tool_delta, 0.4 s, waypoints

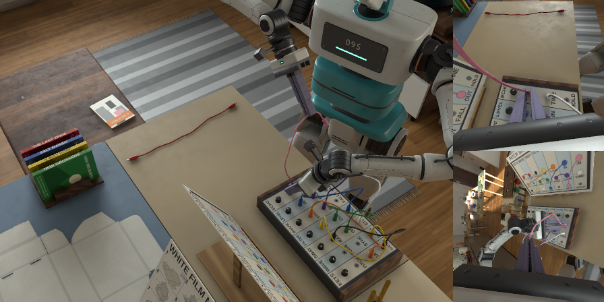R 228 959 1003, 39 71 -59, -39 71 59, 3. L 201 1242 953, -39 86 33, 65 0 76, 11. Base. Camera 1325, 0 75 67, 100 0 0

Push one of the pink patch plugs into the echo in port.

R501500501500500500497 L493500511500499500489 B500500500
